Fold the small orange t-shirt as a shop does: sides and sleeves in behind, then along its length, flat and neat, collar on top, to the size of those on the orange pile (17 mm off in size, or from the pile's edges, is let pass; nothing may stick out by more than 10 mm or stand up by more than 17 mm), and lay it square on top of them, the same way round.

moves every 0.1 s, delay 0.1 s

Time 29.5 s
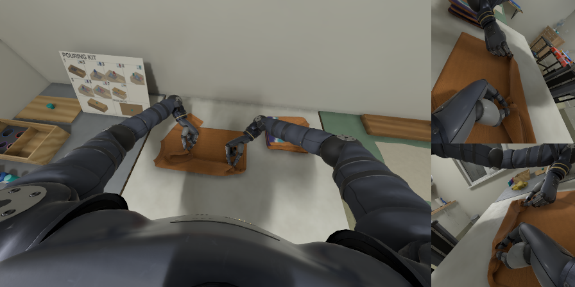C560 R520650309488550414401500514000t515539624i518555625m507545563r490543555l478542551e589589294 L467650329479544413406466506000t515461624i517446624m507455563r490457556l478458551e425597307 E508560

L501500506497500500500
R501500501 L501500506497500500500
L501499504498500501500
R501500500t502517494i501484494m500500501r500500501 L501499503t505465482i507531482m500500501r500500501l500500501
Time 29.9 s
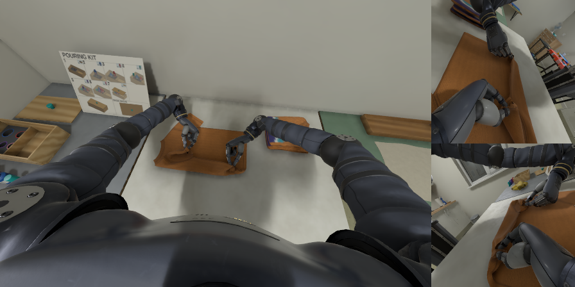C560 R520650310488550414401500514000t515539624i518555625m507545563r490543555l478542551e588589294 L468650331479540411406467507000t515461624i517446624m507455563r490457556l478458551e429596309 E508560

R501499500t501509497i500491497m500499505r500497503l501498503 L500500502499500500500t502479492i503519492m500499503r500502503
R501500501t500498499i498502499m499498508r500496506l501498506 L499500501t500498499i500501499m500501508r500501505l501502505
R501500501t501495500i499505500m499499506r500498509l501498507 L499500501t500504500i499494501m499501509r500502505l501503507
R501500501t501492500i499508500 Lt499507500i497491500m499501508r500501504l501502506
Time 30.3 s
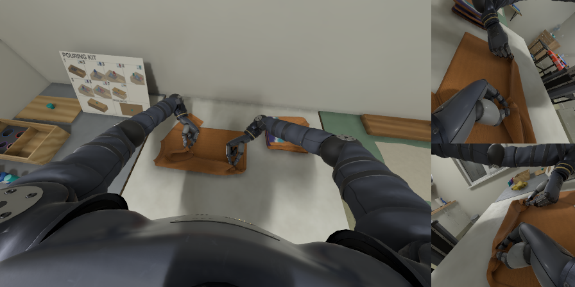C560 R521650310488550414401500514000t514539624i516555625m507543567r490541558l478540554e588589294 L468650332479539410406466507000t516462624i517446625m507455566r490458559l478459553e432595310 E508560

R502500501t501492501i499508501m500500502l500499503 L500500501t500508501i498491501m500500502r500500502l500501504
Rt500494500i499507500m500500502r500500502 Lt500507500i499493500m500500502r500500502
R501500500m500500502 L499500501t500504500r500500502
R502500501t500496500i500504500m500500502 L499500502t500504500i500496500r500500502
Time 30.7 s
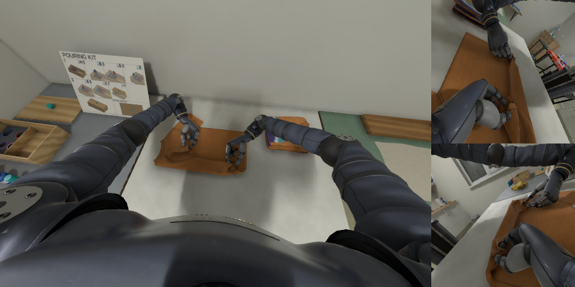C560 R521650311488550414401500514009t515530624i515564625m506543572r490540566l478539559e588589294 L467650332479539410406466507009t515470624i515436625m506456573r490459563l478461559e433594311 E508560

Ri500503500m500500502 Lr500500502
R501499501t500495500i500505500 L500500501t500505500i500496500
R501499501 L499500501i500497500r500501501
R501499502501500500500t500497500 L499499502501500500500i500497500
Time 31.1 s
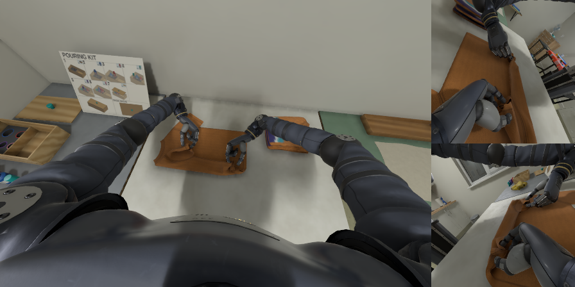C560 R522650311488550414401500514014t515526624i515567625m506543574r490540566l478539559e588589294 L467650333479539410406466507014t515474624i515433625m506456574r490459565l478461559e434594311 E508560

R501499503502500500500 L500498503503500500500
R501497505504500499500t500498500i500502500 L501496505506500499500t500502500i499498500
R501494508507500499500 L501493508509500499500
R502491510509500499500t500497500i500503500 L502492510511500498500t501503500i500497500
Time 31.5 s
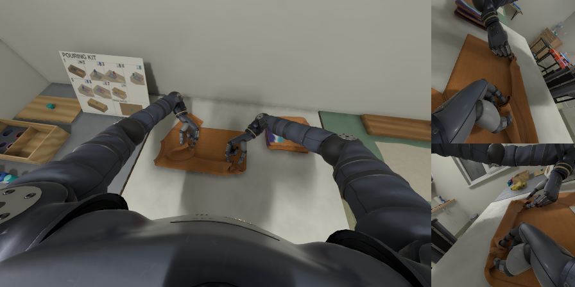C560 R522650313488553416401500514018t515523624i515570625m506543574r490540566l478539559e589588294 L467649334479543412406466506018t515477624i515430625m506456574r490460566l478461559e431594311 E508560

R502491512510500498500 L502491511512500498500t500502500
R501491512511500498500t500497500i500503500 L502490512513500498500t500503500i500497500
R502491513511500499500 L501490513514500498500
R502491512510500499500t500497500i500503500e507486504 L501491512514500498500t500503500i500497500
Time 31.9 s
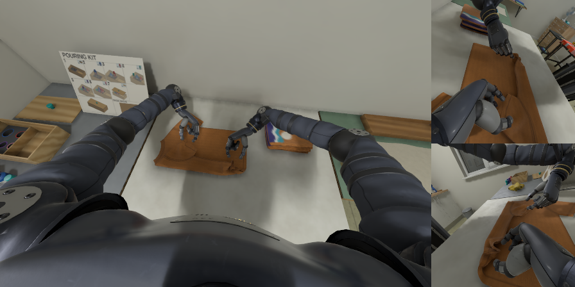C560 R523647318489565425401500514023t515521624i515574625m506543574r490540566l478539559e593583295 L468646340480559422405468500023t515479624i515427625m506456574r490460566l478461559e424592310 E508560

R502491512510500498500 L502491512514500498500i500498500
R502491512511500498500t500497500i499502500 L502491512513500498500t500503500i500497500e486493499
R502492511510500499500 L502492511512500498500
R501494509508500499500t500498500i500501500 L502494508510500498500
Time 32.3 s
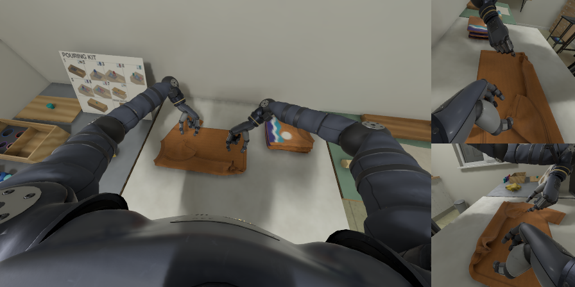C560 R524643324491577436401500514027t515518624i515576625m506543574r490540566l478539559e596577296 L469642346482575436404471494027t515482624i515424625m506456574r490460566l478461559e418589309 E508560

R501496506505500499500 L501496505506500498500
L500498503503500499500
R500499501501500500500
hold
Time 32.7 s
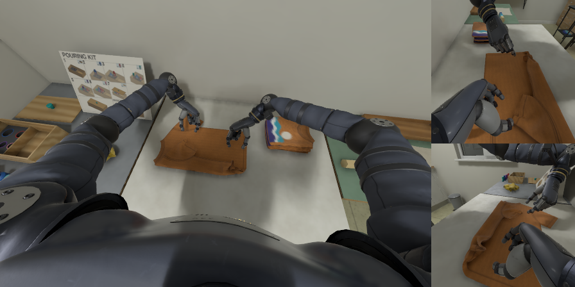C560 R524641327492582443401500514029t515516624i515577625m506543574r490540566l478539559e598575296 L469641349483582445404474491029t515484624i515423625m506456574r490460566l478461559e415588309 E508560

hold
hold
R499500498501500500500
R498499496502500499500t500502500i500499500
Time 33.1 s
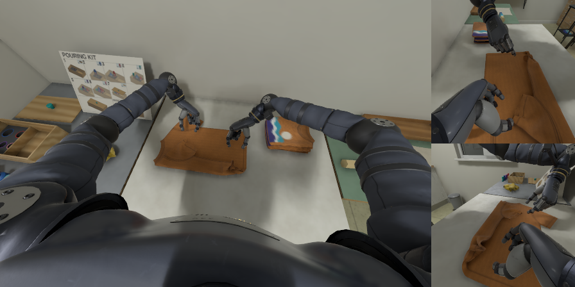C560 R524641327492582443401500514029t515516624i515577625m506543574r490540566l478539559e598575296 L469640349483582445404474491029t515484624i515423625m506456574r490460566l478461559e415588308 E508560

R496498493503500497500t501501500
R494497490505501497500i499500500
R492497487507501496500t500506499i500494499r500500499
R491496485509501495500t500502500i500498500r499500500
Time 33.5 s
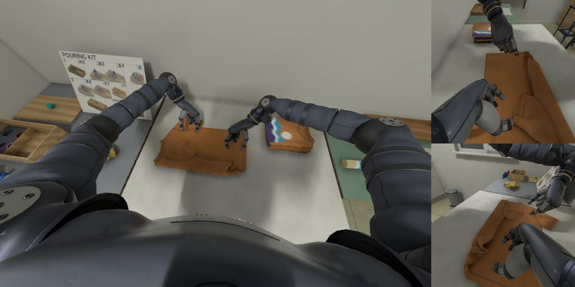C560 R522641324495586449401503515028t515517624i515577625m506543574r490540566l478539559e600573295 L469641349483582445404474491029t515484624i515423625m506456574r490460566l478461559e415588308 E508560

R491498484509501495500t500510499i501490499m500500499r500500499
R491499484509501495500t500500501i500500501m500500501r500500501e506483501
R491500484509500495500t500506499i500493499m500500499r500500499
R491501485509501495500t500498500i500501500m500500501r500500501
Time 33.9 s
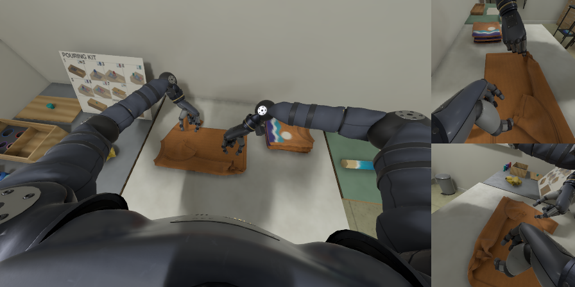C560 R518640317503593463402509517019t515523624i515571625m506543574r490540566l478539559e604565295 L469641349483582445404474491029t515484624i515423625m506456574r490460566l478461559e415588308 E508560

R491503484509501495500t500498500i500501500
R491503484509501495500t500498501i500501501
R491504485509501495500i500501501
R492506485508500495500t500500501
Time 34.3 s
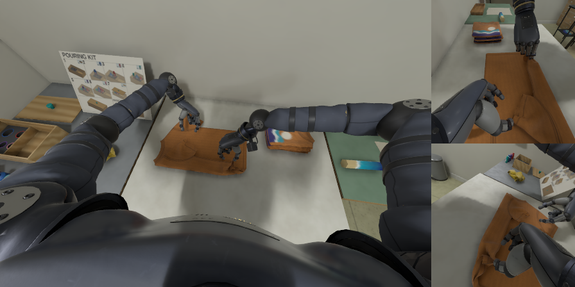C560 R514642310509597476403514520020t515522624i515571626m506543574r490540566l478539559e603559298 L469641349483582445404474491029t515484624i515423625m506456574r490460566l478461559e415588309 E508560

R493506487507500496500t500501500i500499500
R495505489506501497500e492492506
R496503492505501498500e494496504
R498502496503500499500e496500502
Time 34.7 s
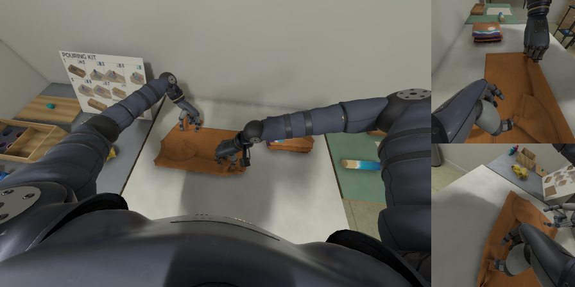C560 R512644306514598484404517522019t515523624i516571626m506543574r490540566l478539559e600557300 L469641349483582445404474491029t515484624i515423625m506456574r490460566l478461559e415588308 E508560

R499503498501500499500e498502501
R500504499500500498500
R500506500499500497500
R499509500499500497500
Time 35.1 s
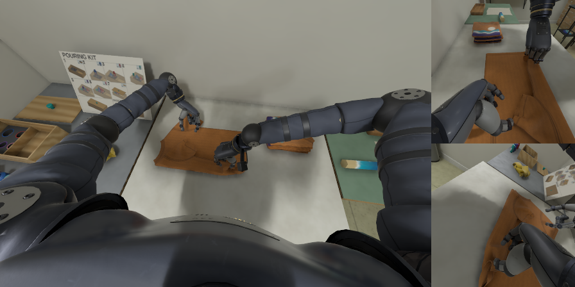C560 R512646305516598486404519522018t515523624i516571626m506543574r490540566l478539559e598557301 L469641349483582445404474491029t515484624i515423625m506456574r490460566l478461559e415588308 E508560

R499510500499500496500
R499509500499500496500
R499509501499500496500
R500509500499500496500
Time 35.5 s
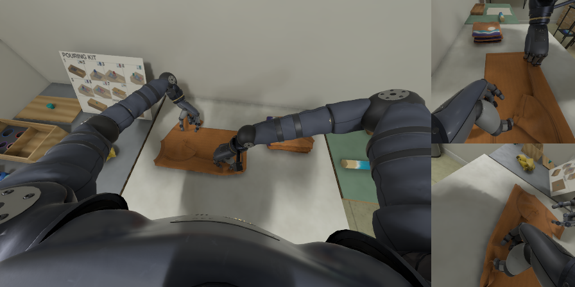C560 R512650305522596484406525522018t515523624i516571626m506543574r490540566l478539559e595559302 L469641349483582445404474491029t515484624i515423625m506456574r490460566l478461559e415588308 E508560

R500507500
R500504500500500499500
R500502499500500499500
hold
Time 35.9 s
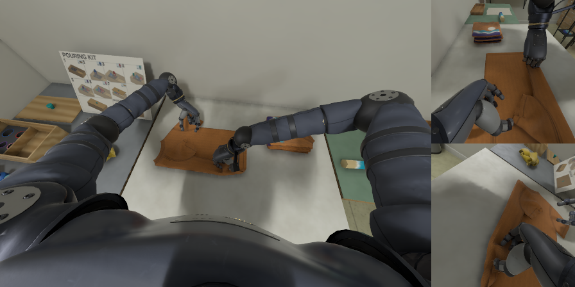C560 R512652305525595484407528522018t515523624i516570626m506543574r490540566l478539559e592560303 L469641349483582445404474491029t515484624i515423625m506456574r490460566l478461559e415588308 E508560

hold
R500500500
Rt500499500i500501500
R501501500501498503500
R502501500501496505500t500498500i500502500
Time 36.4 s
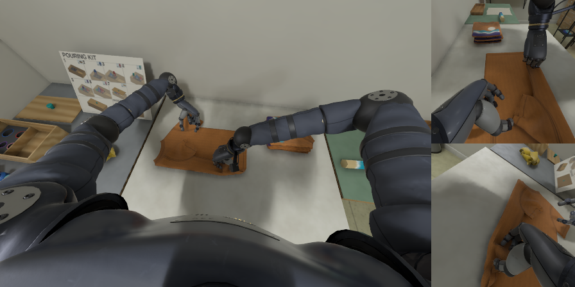C560 R512653305525596484406528521019t515523624i516571626m506543574r490540566l478539559e592560303 L469641349483582445404474491029t515484624i515423625m506456574r490460566l478461559e415588308 E508560

R503501500501495506500t500498500
R503501501501496506500t500497500i499503500
R503501500501496506500
R503501500501496505500t500497500i499504500
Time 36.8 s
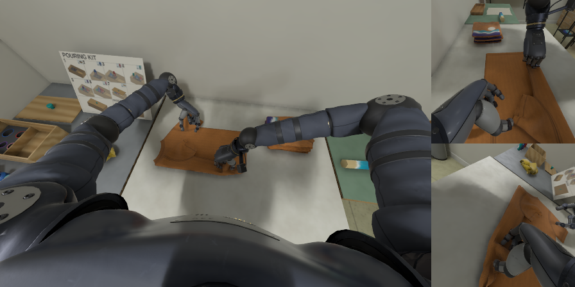C560 R513653306517598487403519516022t515521624i515573626m506543574r490540566l478539559e596561301 L469641349483582445404474491029t515484624i515423625m506456574r490460566l478461559e415588308 E508560

R503501500501496505500t500498500
R503501501501497505500t500497500i500505499
R503501501500496504500
R502501501500494503500t500496500i500505499e501497500
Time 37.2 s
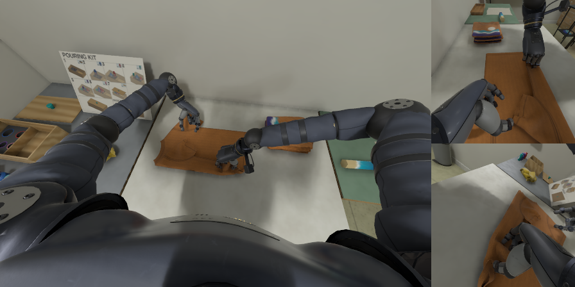C560 R514654306510599489401511510027t515518624i515577625m506543574r490540566l478539559e599562299 L469641349483582445404474491029t515484624i515423625m506456574r490460566l478461559e415588308 E508560

R502500501500494502500t500495500i500503500
R502500501500495502500t500494500i500503501
R503500501500495502500t500494500
R503500501500495502500t500493500i500503501
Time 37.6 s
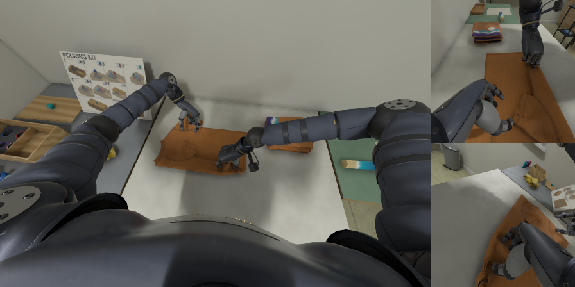C560 R515654306508599490400508501034t515513624i515581625m506543574r490540566l478539559e600562299 L469641349483582445404474491029t515484624i515423625m506456574r490460566l478461559e415588308 E508560

R503501501500496501500t500494500i500503500
R503501501500496501500t500493500i500504500
R503500501500496501500i500504500
R503500501500496502500t500494500i500506500
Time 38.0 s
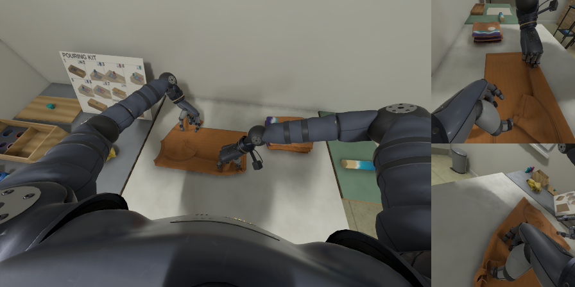C560 R516654307506599490400506495043t515506624i515585626m506543574r490540566l478539559e602564297 L469641349483582445404474491029t515484624i515423625m506456574r490460566l478461559e415588308 E508560

R503501501500497502500t500499500
R503501501500497501500t500498500i501505500
R503500502500497501500
R503500501500497502500t500497500i500506499
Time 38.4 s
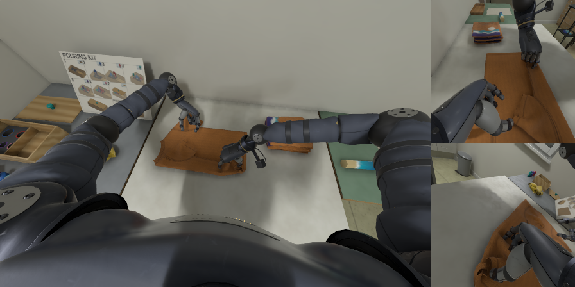C560 R517654308505599491401504489049t515502624i515591626m506543574r490540566l478539559e603566296 L469641349483582445404474491029t515484624i515423625m506456574r490460566l478461559e415588308 E508560

R503501501
R503500501500498501500t500496500i500505500
R503500501500498501500i500502500
R503501501t500496500i500502500
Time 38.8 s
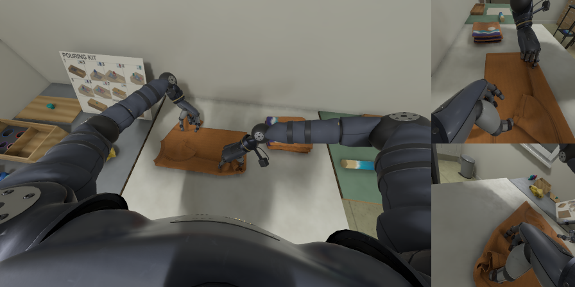C560 R518654308503600491401501486057t515498624i515597625m506543574r490540566l478539559e605568294 L469641349483582445404474491029t515484624i515423625m506456574r490460566l478461559e415588308 E508560

R503500501500499500500t500497500i500502500
R502500501t500496500i500503500
R502500500500499501500t500497500i500503500
R503500500t500497500i500503500
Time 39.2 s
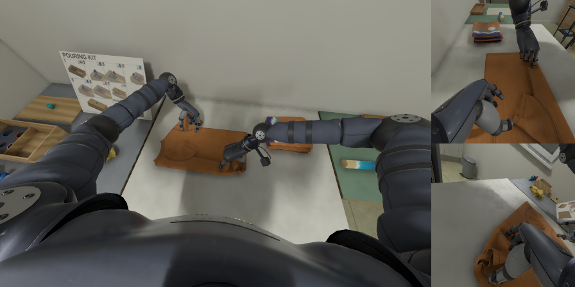C560 R520655308502600491401501484063t515494624i515600625m506543574r490540566l478539559e606568293 L469641349483582445404474491029t515484624i515423625m506456574r490460566l478461559e415588308 E508560

R503500501t500497499i500503499
R503500501
R502500500500499500500
Rt500499500i500501500
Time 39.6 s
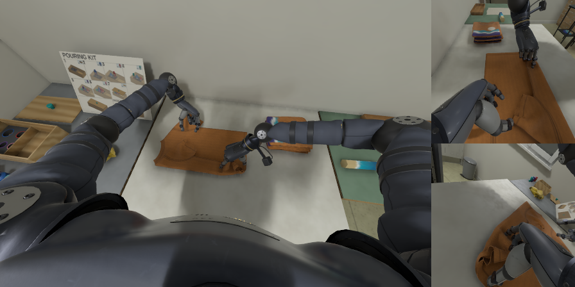C560 R521655309502600491401500484067t515491624i515603624m506543574r490540566l478539559e607569293 L469641349483582445404474491029t515484624i515423625m506456574r490460566l478461559e415588308 E508560

hold
hold
hold
R500499500
R500497500
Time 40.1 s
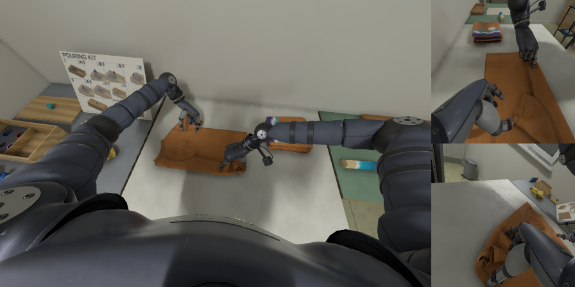C560 R521655309502600491401500483068t515490624i515604624m506543574r490540566l478539559e607569293 L469641349483582445404474491029t515484624i515423625m506456574r490460566l478461559e415588308 E508560

R500494500
R500492500499501500500t500503501i500498501
R501490500498501500500t500508502i500492502m500500499r500500499e502492501
R502490501497502500500t500504501i500497501m500501500r500501500
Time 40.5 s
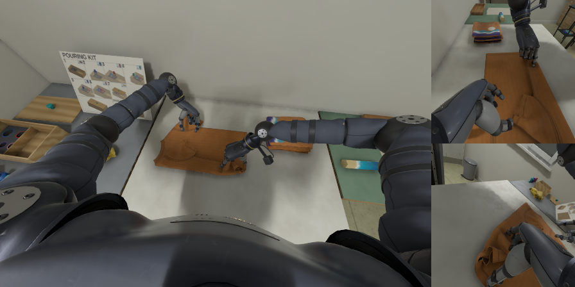C560 R521652309502600490401500484067t515491624i515603625m506543574r490540566l478539559e607568293 L469641349483582445404474491029t515484624i515423625m506456574r490460566l478461559e415588308 E508560

R502491501496503500500t500503500i500497500r500501500
R502491501495503500500t500505499i500497499r500500501
R503492501495504499500t500508499i500492499
R504493502495504499500t500505501i500495501m500499499r500500499
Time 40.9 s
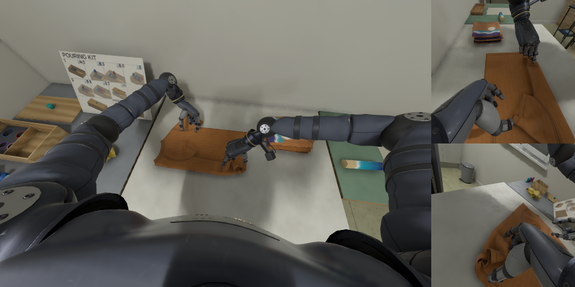C560 R522647309501599484401499488055t515499625i515594626m506544574r490540566l478539559e608565292 L469641349483582445404474491029t515484624i515423625m506456574r490460566l478461559e415588308 E508560

R505494502495504500500t501520500i501481500m500499497r500500497l501501498
R505495502495504500500t500505500i500495500m500499500r500500499l501500500
R505497501495503499500t500505499i500496499m500500501r500500501l500500501
R504498501495503500500t499498499i499498499
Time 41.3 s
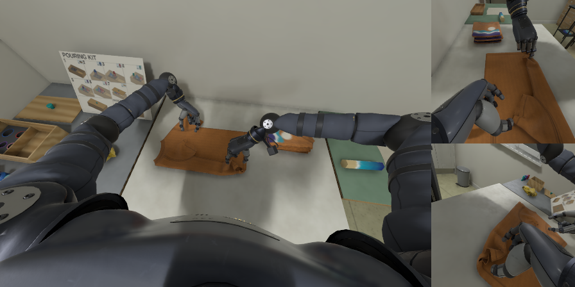C560 R524645310501597477400500494033t516513625i516580626m506543572r490540565l479539558e610564292 L469641349483582445404474491029t515484624i515423625m506456574r490460566l478461559e415588308 E508560

R503499501497502500500t500501499i500497499l500500501
R502499500498501500500t500503500i500496500
Rt500505500i500498500
R500500500t500505500i500495500
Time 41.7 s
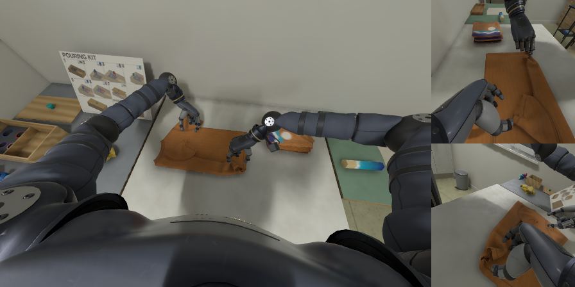C560 R525644310500596472400500497035t515512624i515579625m506543574r490540566l479539560e610565291 L469641349483582445404474491029t515484624i515423625m506456574r490460566l478461559e415588308 E508560

Rt501517498i502482497m500500498r500500498l500500498
Rt500503500i500496500m500501500r500500499l501500500
Rt500499500i500503500m500500501r500499500l500500501
R500501500501501500500i498510501m500500501r500500501l500500501
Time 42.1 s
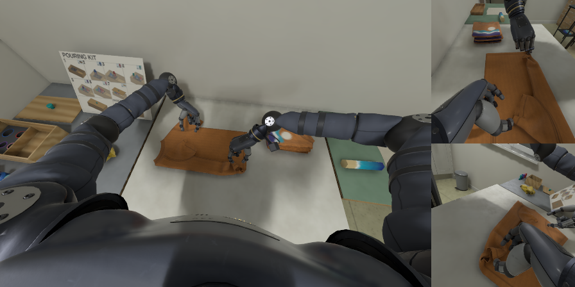C560 R525644310500596472400500497017t516523624i516567624m506544573r490540565l479539559e610565291 L469641349483582445404474491029t515484624i515423625m506456574r490460566l478461559e415588308 E508560

R501502499t499499500i499503500
R502504499502501500500t500501500
R502506498504501501500t500504500i500496500
R502508498505501501500t501510499i501491499m500500499r500500499l500500499
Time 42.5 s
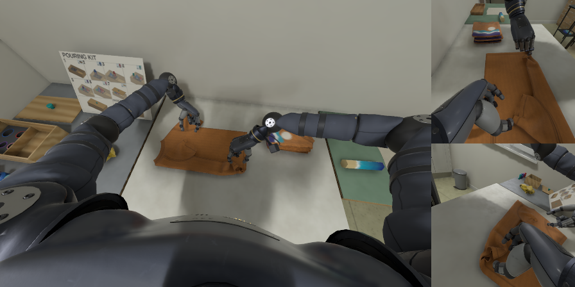C560 R525645310500596473400500498026t515519624i515575625m506544574r490540566l479539560e611565290 L469641349483582445404474491029t515484624i515423625m506456574r490460566l478461559e415588308 E508560

R502508498504501501500t500503500i500498500m500500501r499500500l501500500
R502508498504501501500t500505499i500495499m499500500r500500499e503501497
R502509498505501501500t501515496i502485496m500500497r500500498l500501498e502500498
R502508499504501501500t500501500i500498500m500501500r500500501l500501500
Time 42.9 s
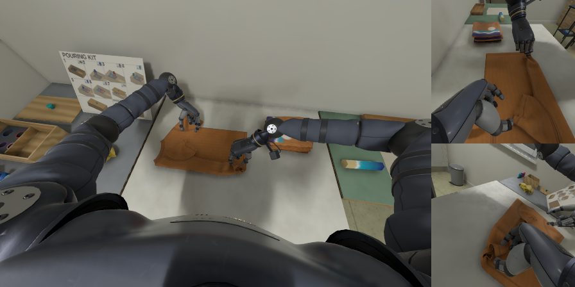C560 R526649309498598480400498500017t515525624i515570625m506543574r490540566l479539560e612566289 L469641349483582445404474491029t515484624i515423625m506456574r490460566l478461559e415588308 E508560

R502508499503500501500t500510498i501490498m500500499r500500499l500500498
R502508498502500500500t499493503i498507503m500500502r500500501l500499501
R502508498t500504500i500496500m500499500r500500499
R501505499t500493502i499506502m500500502r500500501
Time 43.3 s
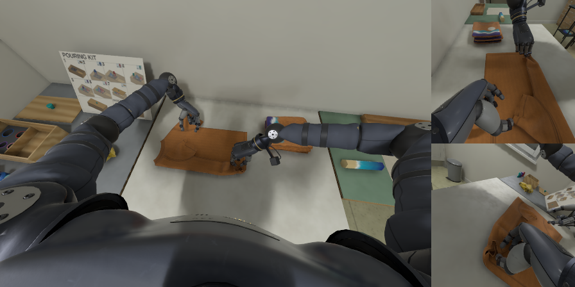C560 R527653309497599485400497500004t516533623i516561624m506543573r490540565l479539558e613567287 L469641349483582445404474491029t515484624i515423625m506456574r490460566l478461559e415588308 E508560

R500503500m500500501
Ri499506501
Ri499505500
Ri499505501
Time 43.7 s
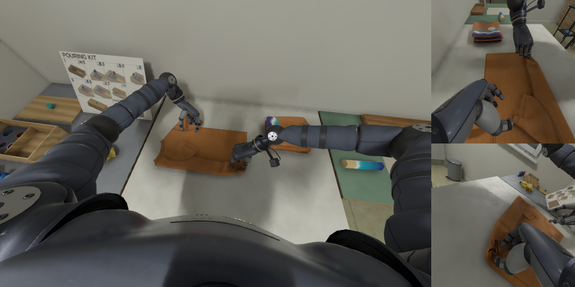C560 R527654309497599485400497500012t515527624i516565625m506543574r490540566l478539559e613568287 L469641349483582445404474491029t515484624i515423625m506456574r490460566l478461559e415588309 E508560

Ri499505501
hold
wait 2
R501501500500500503500
R501502500501500505500t500502500i499500500
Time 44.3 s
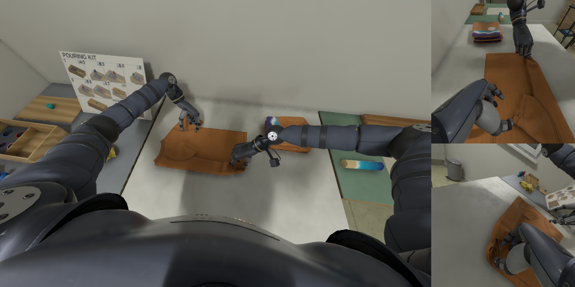C560 R527654309496599485400496500014t515526625i515568626m506543574r490540566l478539559e614569286 L469641349483582445404474491029t515484624i515423625m506456574r490460566l478461559e415588309 E508560

R500502500500500504500i500498500
R499501500500500502500t500503500i500496500
R498501500500500501500t501514496i502486496m500500499r500500499l501501499
R498501500t502527490i504473490m500500497r500500497l501501498
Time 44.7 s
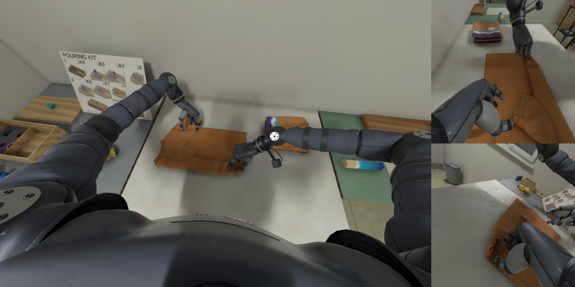C560 R527655309491599485400491500012t515528625i515567626m506543574r490540566l478539559e615571285 L469641349483582445404474491029t515484624i515423625m506456574r490460566l478461559e415588309 E508560

R498501500t504537483i507464482l501500497
R498500500500500501500i505474486m500500497r500500497l501500497
R498499500i506474485m500500497r500500497
R498499500t504529484i506472484m500500497r500500497l500500498
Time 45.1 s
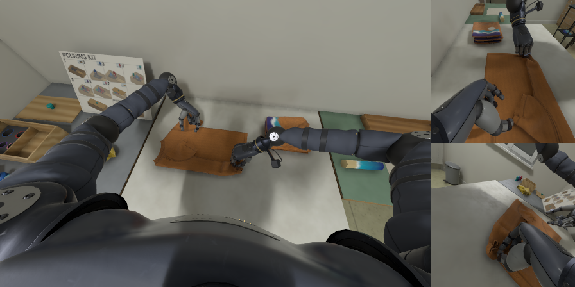C560 R526655309490598485400490500000t516540622i517554622m506543571r490540563l479539556e615572284 L469641349483582445404474491029t515484624i515423625m506456574r490460566l478461559e415588308 E508560

R497500500t504530484m500500497r500500497l500500498
R497500500i506471483m500500497l500500498
R498500499500500499500t504531483i506470482m500500497r500501497l500501498
R498500499500500498500m500500497l500501498
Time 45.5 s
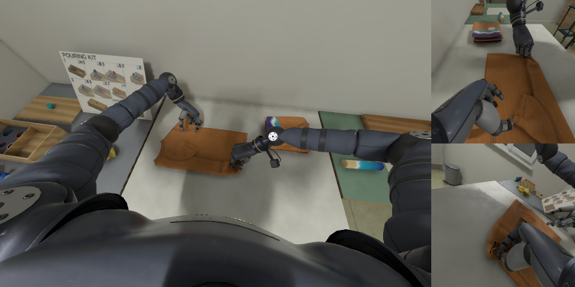C560 R525655309490598485400490500000t516541622i517555623m506544568r490540559l479539554e614572285 L469641349483582445404474491029t515484624i515423625m506456574r490460566l478461559e415588308 E508560

R497499500500500498500t504531483m500500497
R497499500500500498500i506469482r500501499l500501499
R498500500500500498500t504532483m500501498l500501499
Rr499501499
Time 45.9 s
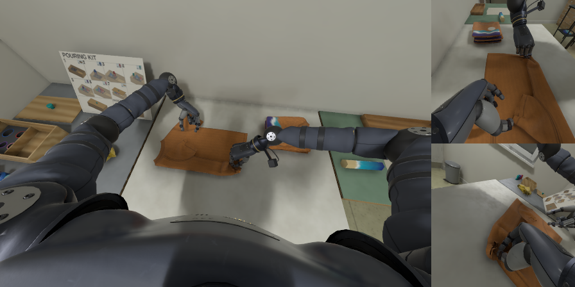C560 R524654309493599485400493500000t516541622i517554623m507544564r490541557l478541552e613570287 L469641349483582445404474491029t515484624i515423625m506456574r490460566l478461559e415588308 E508560

Rt504533482i506469481r499501499l500501499
R501500500
Rt504534481r500501499
hold
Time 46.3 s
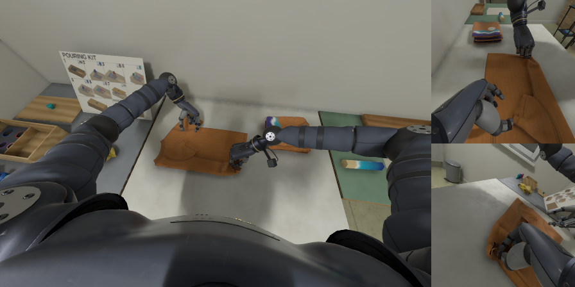C560 R524654309494599485400494500000t516541623i517554624m507545563r490542556l478542551e612570287 L469641349483582445404474491029t515484624i515423625m506456574r490460566l478461559e415588308 E508560

hold
Ri506468480r500501500
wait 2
R500499500
R501498499
R502496499
R502494500
R502492500
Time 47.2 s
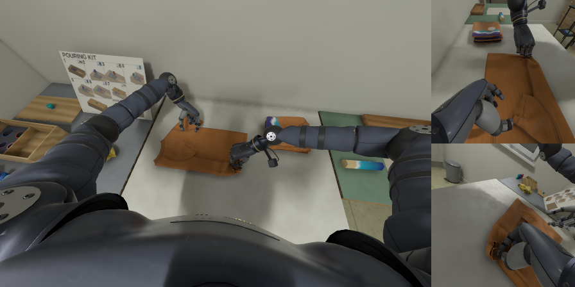C560 R525653308494599485400494500000t516541623i517554624m507545563r490543556l478542551e613569287 L469641349483582445404474491029t515484624i515423625m506456574r490460566l478461559e415588308 E508560

R503492499e502494500
R503493499e502494500
R503493500e503494499
R503493499
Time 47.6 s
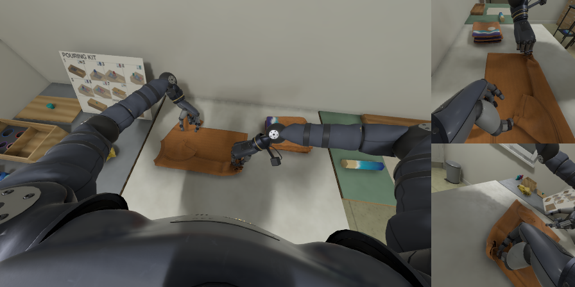C560 R526650308494599485400494500000t516541623i517554624m507545563r490543556l478542551e614567287 L469641349483582445404474491029t515484624i515423625m506456574r490460566l478461559e415588308 E508560

R502493499
R502494500
R501496500
hold
